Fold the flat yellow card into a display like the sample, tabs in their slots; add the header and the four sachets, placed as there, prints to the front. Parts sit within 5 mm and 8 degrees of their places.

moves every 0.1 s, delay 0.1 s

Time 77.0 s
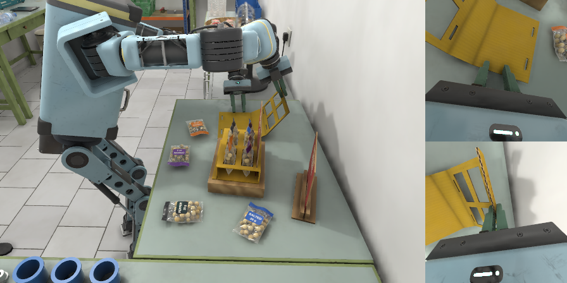C537 R562621474544590498590456495012e503556409 L525650496506570428400501492030e453602568

R494487500500500501500
R493480499500500503500
R497478497500500506500
R508481492500500511500
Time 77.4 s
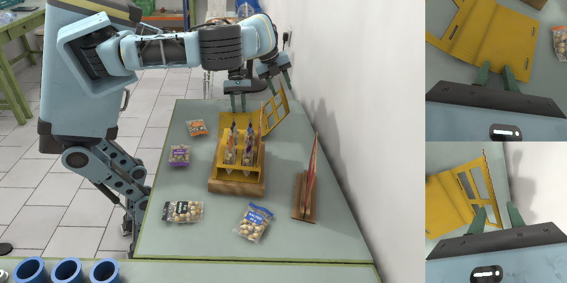C537 R559614474542591498591458495046e502553408 L525650496506570428400501492030e453602568

R518487488500500516500
R523492487500500519500
R524495487501500519500
R520496490501500515500
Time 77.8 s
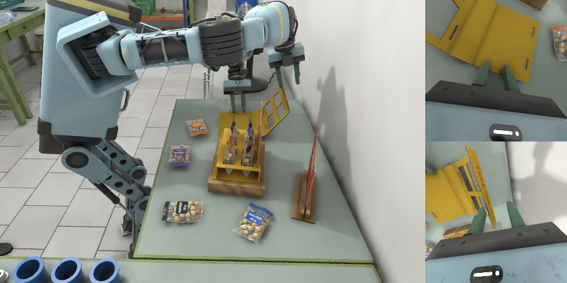C537 R566608469519598498598481494046e504553416 L525650496506570428400501492030e453602568

R515497492501500511500
R510499495500500506500
hold
R502501500500500500500
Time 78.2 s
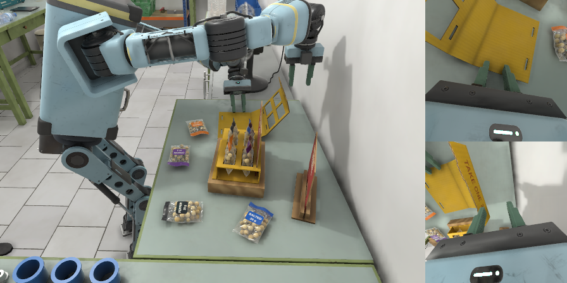C537 R572607466505600499600495494046e506554423 L525650496506570428400501492030e453602568

hold
hold
R503504499500501501500
R505509498500501503500
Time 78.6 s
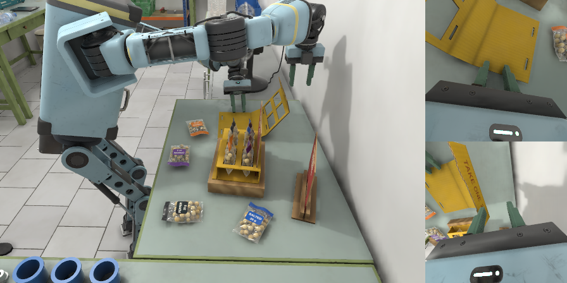C537 R572607466505600499600495494046e506554423 L525650496506570428400501492030e453602568

R505517499501500503500
R503523500501500502500e502507504
R494520500500500501500e499505492
R483510501e497500481
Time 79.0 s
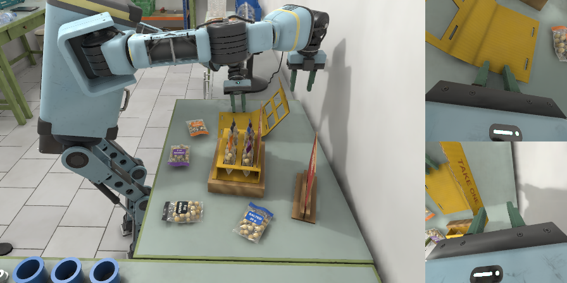C537 R573614466501600500600499494046e507557424 L525650496506570428400501492030e453602568

R473501501e494495473
R468493502
R466493502
R466495502
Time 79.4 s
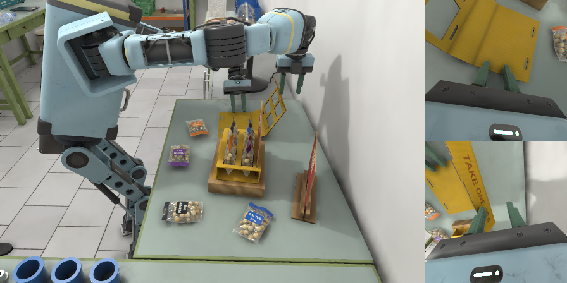C537 R560613466502600500600498494045e504555412 L525650496506570428400501492030e453602568

R465499502
R465502502
R465507502e493498484
R466511502
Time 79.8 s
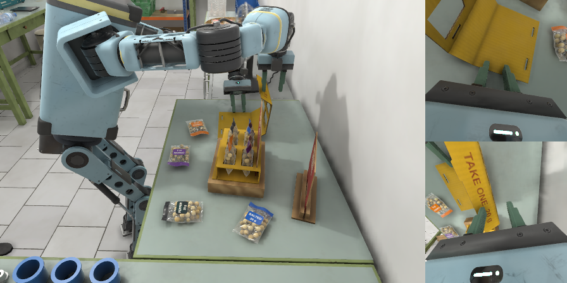C537 R545612467502600500600498494045e500554403 L525650496506570428400501492030e453602568

R467514502500500502500
R469518502500500503500
R471522501500500504500
R473525501500500506500
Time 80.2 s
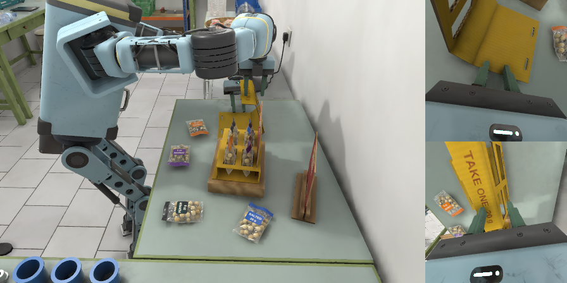C537 R530619468499600500600501493046e498557399 L525650496506570428400501492030e453602568

R476529501500500507500e501509500
R480532501500499507500e501510499
R485533501500499506500e502511501
R488535501500500506500
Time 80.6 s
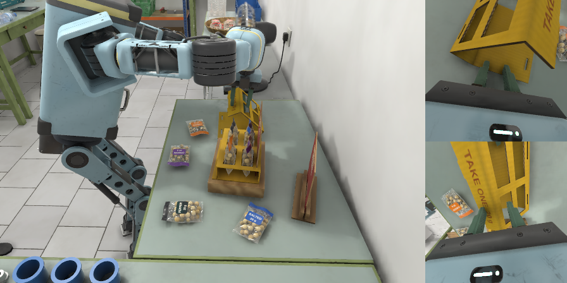C537 R520631469490599501599510494046e499561399 L525650496506570428400501492030e453602568

R491529501501500505500
R493520501501500504500
R496511500500500502500
hold
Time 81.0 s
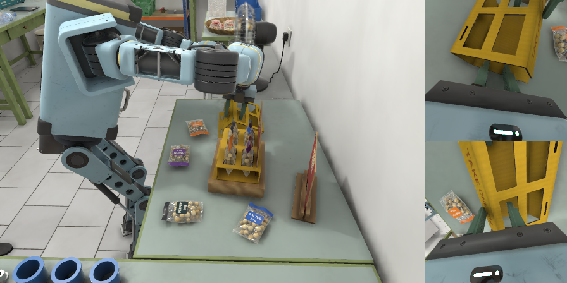C537 R516641469483599501598517494046e499565399 L525650496506570428400501492030e453602568

hold
hold
R501500500500500500461
hold
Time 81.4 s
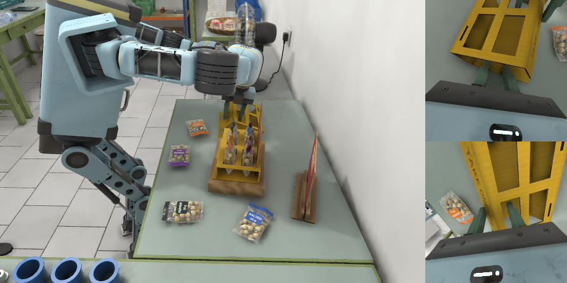C537 R515642469483598501598517494042e499565399 L525650496506570428400501492030e453602568

R502501500
hold
hold
hold
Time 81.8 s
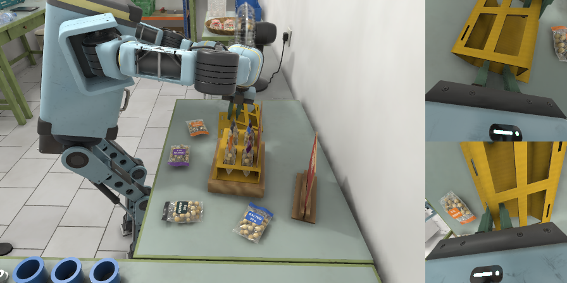C537 R515642469483598501598517494015e499565399 L525650496506570428400501492030e453602568

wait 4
R500501501
hold
hold
R497503501500500498500
R493506501500500496500
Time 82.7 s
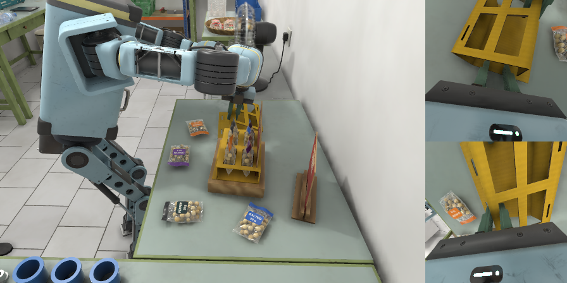C537 R515642469484599501599516494015e499565399 L525650496506570428400501492030e453602568

R487510502499500494500
R483512502499500492500
R484511502500500493500
R488507501500500495500 L499512501
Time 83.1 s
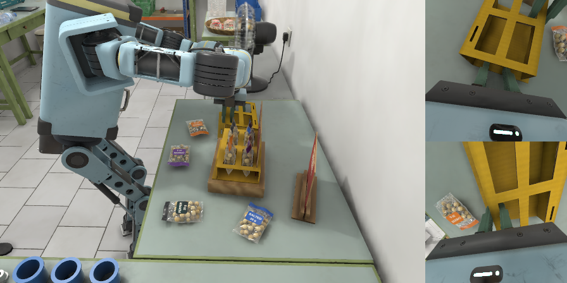C537 R509646469495600500600505493015e499566398 L525650496506570428400501492030e453602568

R494504501 L499511501
R498502501
hold
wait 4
R498503501
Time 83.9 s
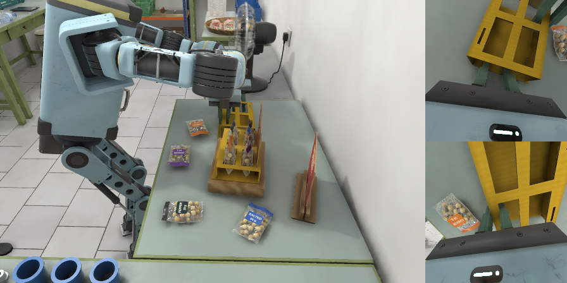C537 R507647470498600500600502493015e499567398 L525650496506570428400501493030e453602568

R497506501
R498507501
R500506501
R501505501
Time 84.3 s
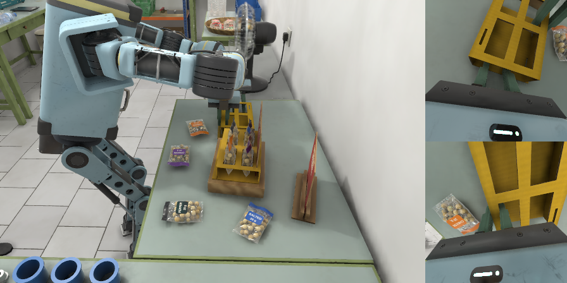C537 R507648470498600500600502493015e499567398 L525650496506570429400501492030e453602568

R502505501
R503506500
R502507500 L499512501
R501509501
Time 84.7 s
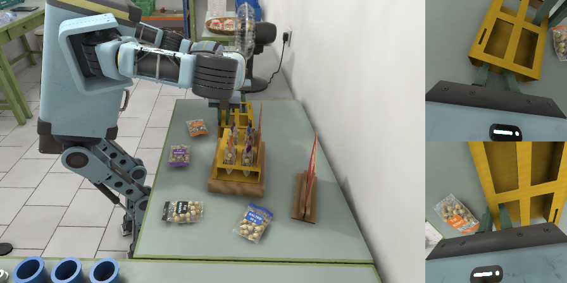C537 R507648470497600500600503493015e499568398 L525650496506570428400501492030e453602568

R500510501e502501503
Re502501503
hold
hold
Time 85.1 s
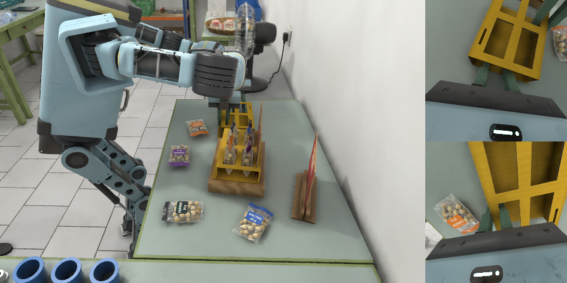C537 R507648470497600500600503493015e499567398 L525650496506570428400501492030e453602568

R500507501
R500503501
R499499501
R499496501 L499511501502500501500
R500496501
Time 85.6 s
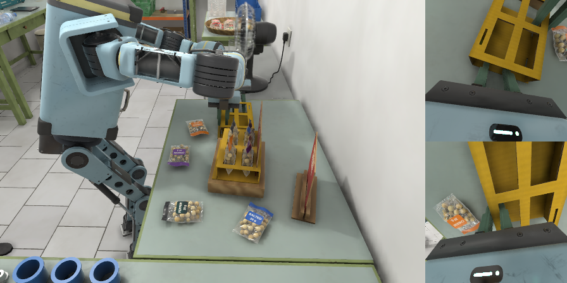C537 R506647470496600500600504493015e499567398 L525650496506569428400501492030e453603568

hold
hold
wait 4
R500502500501500498500
R500504500
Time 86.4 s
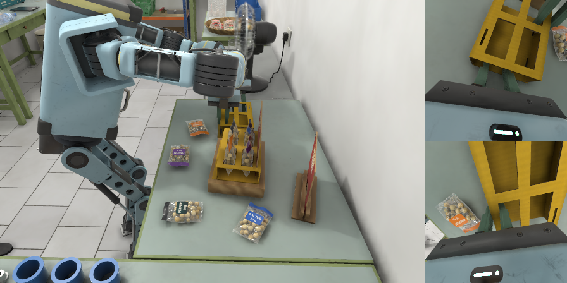C537 R506647470497600500600503493015e499567398 L525650496506570428400501492030e453602568

R500505500
R501505500
R502505500500500500500
hold
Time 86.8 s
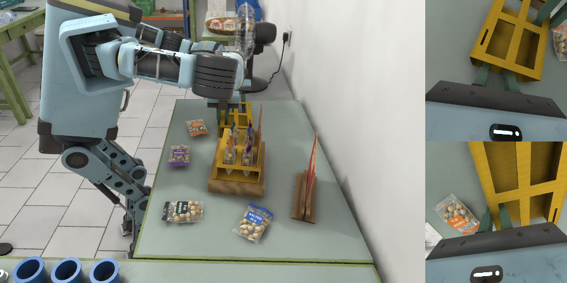C537 R506648470498600501600502493015e499567397 L525650496506570428400501492030e453602568

R503505500
R503506500 L499512501
R502508501
R501509501
R500509501
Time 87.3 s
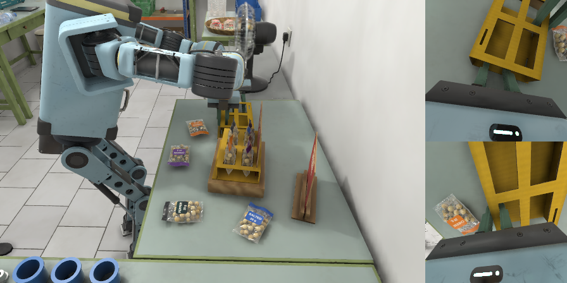C537 R506648470498600501600502493015e499567398 L525650496506570428400501492030e453602568

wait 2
R502506500
R503503500
R505499500
R505496500
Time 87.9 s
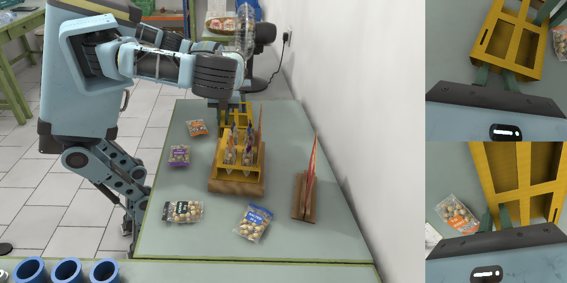C537 R507648470498600501600502493015e499567397 L525650496506569428400501492030e453603568

L499511502
hold
hold
hold
hold
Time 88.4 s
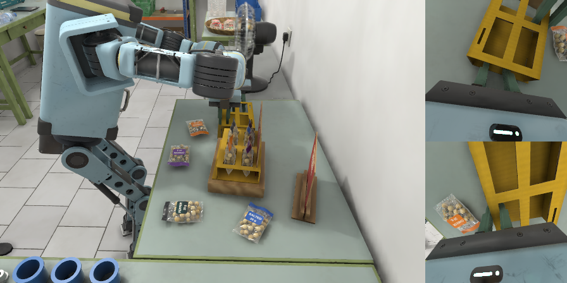C537 R507647470498600501600502493015e499567398 L525650496506569428400501492030e453602568

hold
R502502500 L499512501
R502504500
R501505500
R501505500499500500500
R502504500
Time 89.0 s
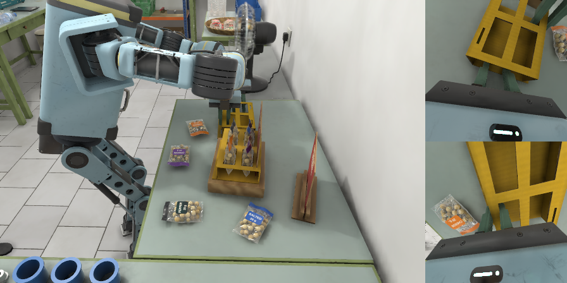C537 R508648470499600501600501493015e498567397 L525650496506570428400501492030e453602568

R503504500
R503505500
R503506500
R502507500
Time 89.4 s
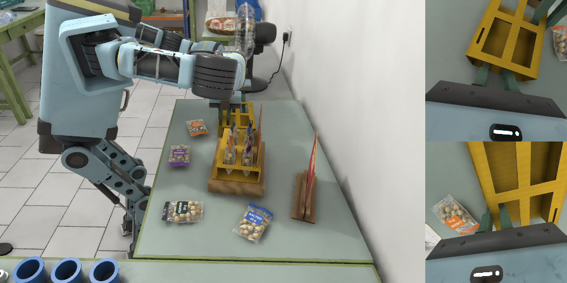C537 R508648470499600501600501493015e499568398 L525650496506570428400501492030e453602568

R501509500
R500509500
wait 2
R500506500
R500502500e501497502
R499499500
R499496500
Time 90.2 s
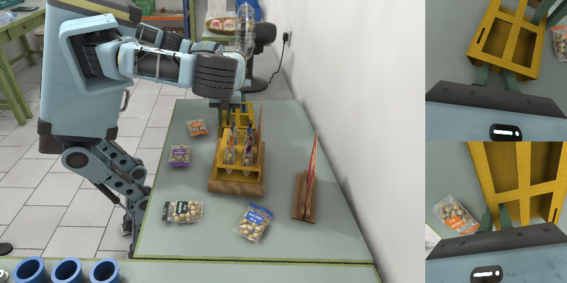C537 R508648470499600501600501493015e499567398 L525650496506569428400501492030e453602568

R499496500 L499511502
hold
hold
hold
hold
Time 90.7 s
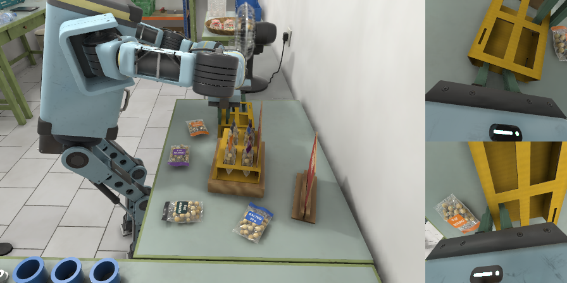C537 R507647470498600500600502493015e499566398 L525650496506569428400501492030e453602568

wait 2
R501501499 L499512501
R500503499
R500505499500500500500
R501505499
R502504500
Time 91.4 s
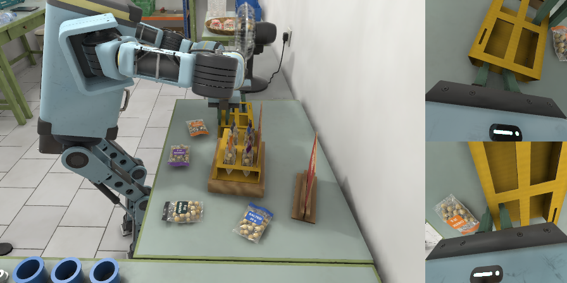C537 R507648470498600501600502493015e498567397 L525650496506569428400501492030e453602568

R503503500
R503503500
R502504500
R501506500
R501507500
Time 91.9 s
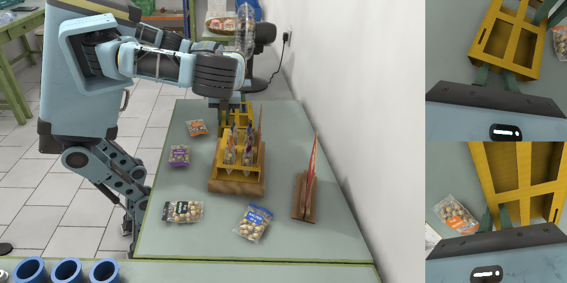C537 R507649470498600501600502493015e499567398 L525650496506569428400501492030e453602568

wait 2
R501503500
R501501500
R501499500
R501497500
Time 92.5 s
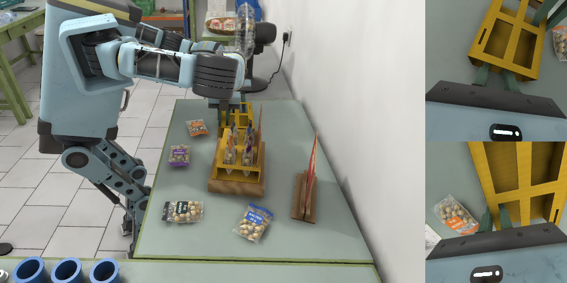C537 R507649470498600500600502493015e499567398 L525650496506569428400501492030e453602568

L499511502
hold
hold
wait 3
R501498500501500500521
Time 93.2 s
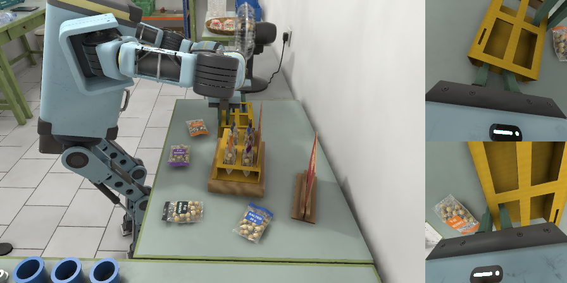C537 R507648470498600499600502493015e499567398 L525650496506569428400501492030e453602568

hold
R501498500
R500499500 L499512501
R501496500
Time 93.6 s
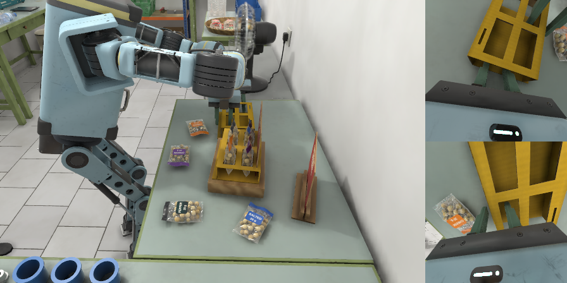C537 R507647470498600500600502493036e499567398 L525650496506569428400501492030e453602568

R502491499
R504481498
R508473497500500499500
R518468491499501498500e494484492
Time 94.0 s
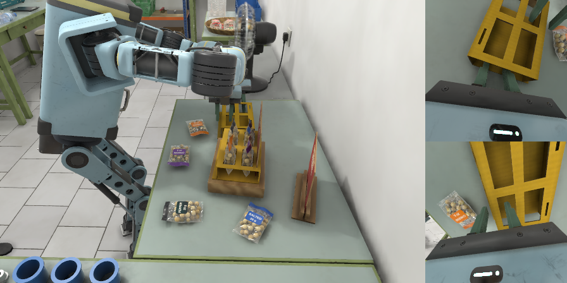C537 R508641469498600500600502493036e498565396 L525650496506569428400501492030e453602568

R529466485498502498500e493482491
R538465479497502498500
R542467474497503497500
R543469470497504497500
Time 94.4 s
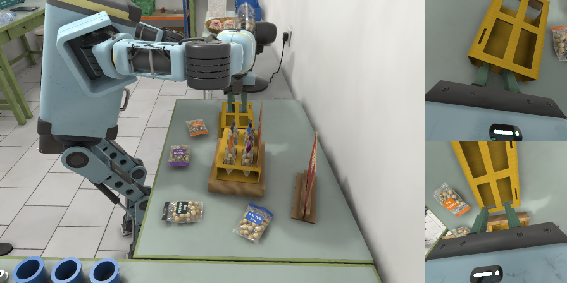C537 R521626462502600497600498491036e495559393 L525650496506569428400501492030e452602568

R542471466497504498500
R541473462498503498500
R538475459498504498500e492494490
R535477456498504499500e492493491
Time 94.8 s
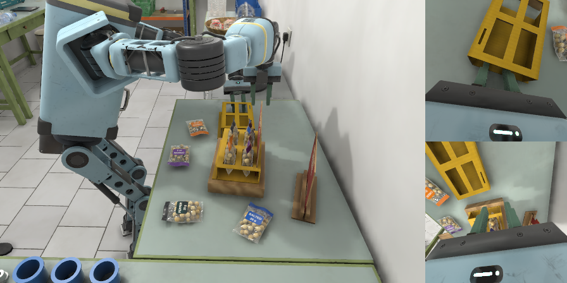C537 R540612444505600494599494484036e491555387 L525650496506569428400501492030e453602568

R532479454498504499500
R530480450499504499500
R525483448499505500500 L499511501
R521486446500505501500
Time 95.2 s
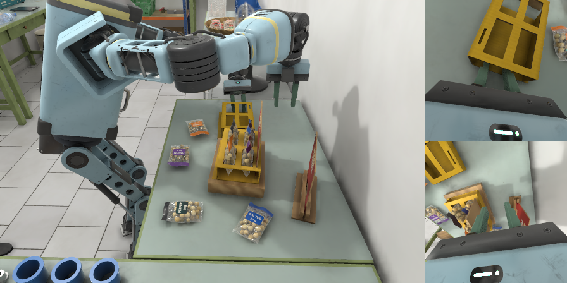C537 R552603423505600492597493478036e487555383 L525650496506569428400501492030e453603568

R517490445501504501500e493500491
R512495443502504501500e490501489
R507501443503504501500e491504489
R503509444503504502500e490507489
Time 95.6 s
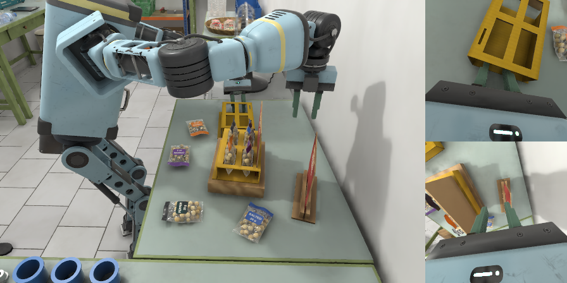C537 R557600402503600495596496473036e485555380 L525650496506570428400501492030e452602568

R500513450503503501500e492507489
R499512463503503501500
R499510476
R500506489
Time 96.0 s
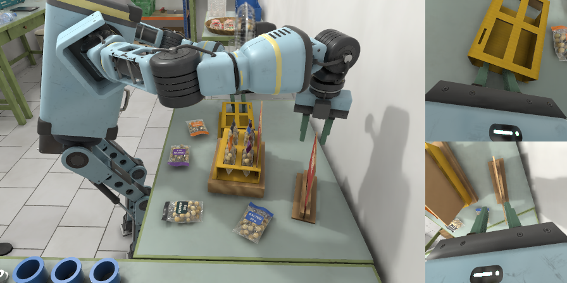C537 R557605382501600500595499468036e480558375 L525650496506570428400501492030e453602568

R501502497500500500500
hold
hold
R503504500
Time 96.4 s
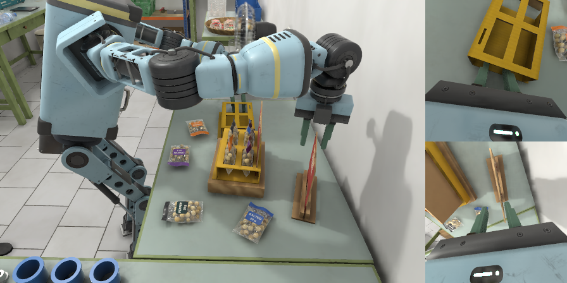C537 R557605381501600500595499468036e480559375 L525650496506570428400501492030e453602568

R505507498500501499500
R507511497499501498500
R508515496
R507519497
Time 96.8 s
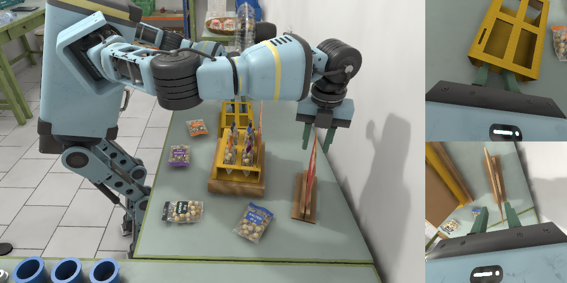C537 R559610380503600499594497467036e481560376 L525650496506570428400501492030e453602568

R505521498500500499500
R503519499
R501514500
R501508500
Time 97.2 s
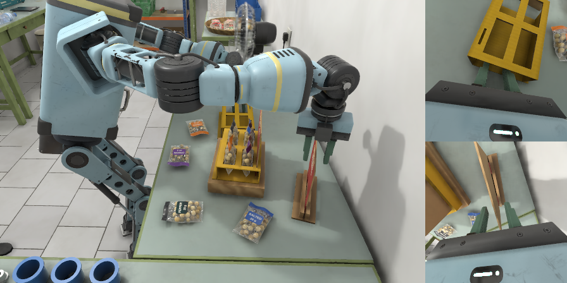C537 R560617379504600499594496467036e481562376 L525650496506570428400501492030e453602568

hold
hold
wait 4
R502501500500501500464
hold
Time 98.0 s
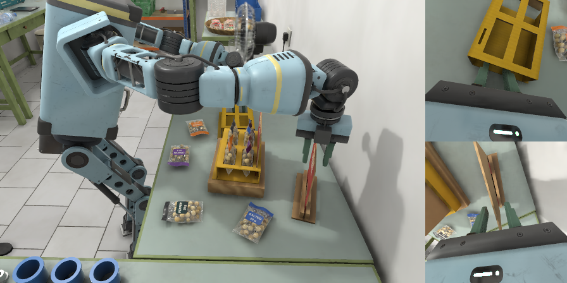C537 R560618379504600499594496467036e481562376 L525650496506570428400501492030e453602568

R501501501500500501500
R501500501
R501499500
R501497500
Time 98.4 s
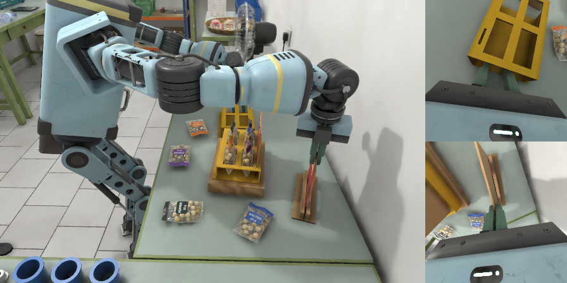C537 R560617379503600499594497467002e482562376 L525650496506570428400501492030e453602568

R501491500
R502484502
R503481511500499499500
R505481522499498499500
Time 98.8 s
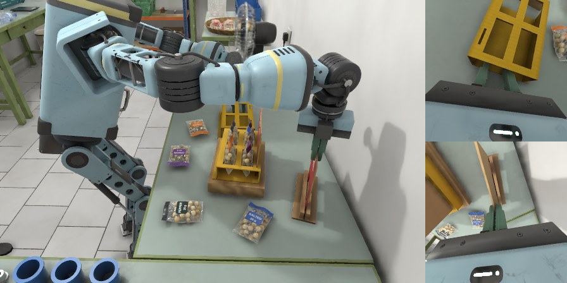C537 R560613380503600499594497467002e482561376 L525650496506570428400501492030e453602568

R506485536499497499500e506490507
R507490547499497498500
R505493553500496498500
R502495554500496498500
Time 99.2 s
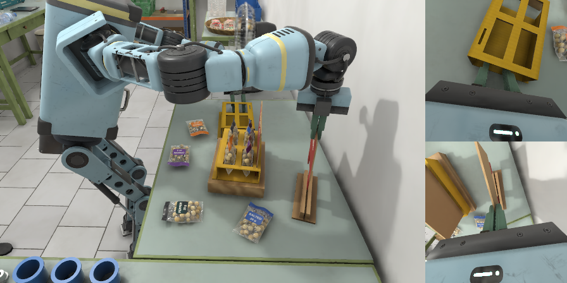C537 R562606397506600498595493471002e485557380 L525650496506570428400501492030e453602568

R498496555500496498500
R495496555500496498500e509492511
R492496554501496498500e509491512
R489496554501495498500e509492512
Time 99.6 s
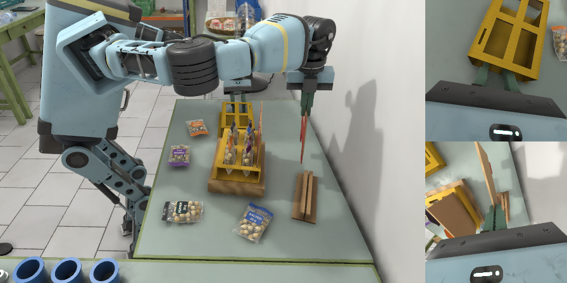C537 R560604421510600498597490477002e489554385 L525650496506569428400501492030e453602568

R485498552500495499500
R482499551500496499500
R478500550500496499500
R475500549500495499500e508493513
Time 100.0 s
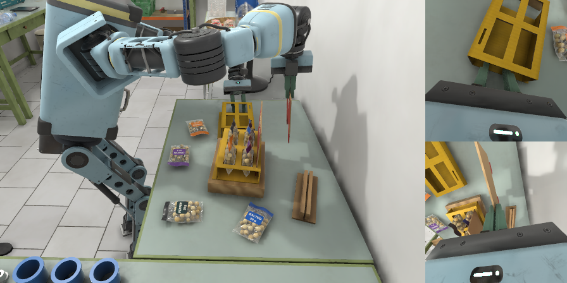C537 R553603443512599498598488483002e493552391 L525650496506569428400501492030e453602568

R471501546500495500500e507492514
R468502543500495500500e507493514
R467504540500496500500e507495513 L499512501
R468504534500496500500e506496513
